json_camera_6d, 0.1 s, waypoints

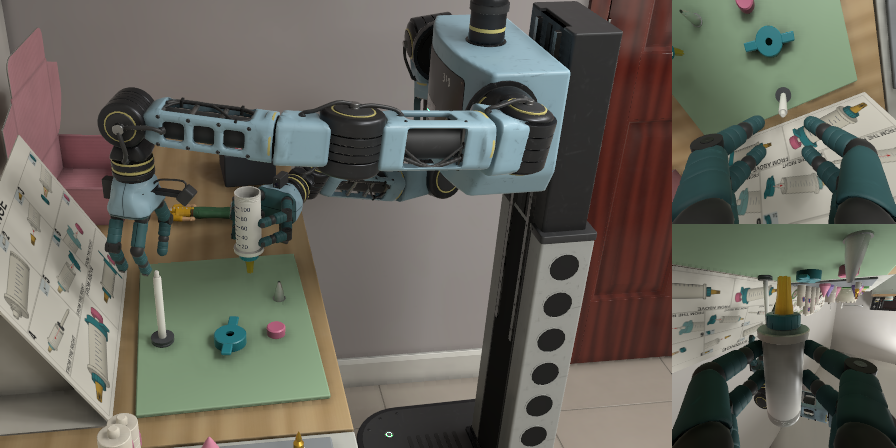R -143 7 1452, -42 44 -79, 91 23 -36, 36, tips 18 -26 131, 19 25 130, -19 25 130, -19 -26 131. L -288 46 1288, -2 87 49, -25 47 -85, 40, tips 18 28 131, 19 -28 131, -19 -28 131, -19 28 131. Base. Camera 851, 2 -87 -50
{"right": {"position": [-0.143, 0.007, 1.452], "rotation": [-0.028, 0.867, 0.498, 0.905, 0.233, -0.355], "gripper": 0.036, "thumb": [0.018, -0.026, 0.131], "index": [0.019, 0.025, 0.130], "middle": [-0.019, 0.025, 0.130], "ring": [-0.019, -0.026, 0.131]}, "left": {"position": [-0.288, 0.046, 1.288], "rotation": [0.968, 0.140, -0.207, -0.249, 0.473, -0.845], "gripper": 0.040, "thumb": [0.018, 0.028, 0.131], "index": [0.019, -0.028, 0.131], "middle": [-0.019, -0.028, 0.131], "ring": [-0.019, 0.028, 0.131]}, "base": [0.000, 0.000, 0.000]}

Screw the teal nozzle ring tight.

{"right": {"position": [-0.144, 0.008, 1.452], "rotation": [-0.028, 0.867, 0.497, 0.905, 0.233, -0.355], "gripper": 0.021, "thumb": [0.018, 0.004, 0.118], "index": [0.018, -0.017, 0.106], "middle": [-0.020, -0.017, 0.106], "ring": [-0.019, 0.017, 0.107]}, "left": {"position": [-0.289, 0.055, 1.295], "rotation": [0.968, 0.140, -0.207, -0.249, 0.473, -0.845], "gripper": 0.024, "thumb": [0.018, 0.018, 0.131], "index": [0.019, -0.022, 0.131], "middle": [-0.019, -0.023, 0.131], "ring": [-0.019, 0.023, 0.131]}, "base": [0.000, 0.000, -0.001]}
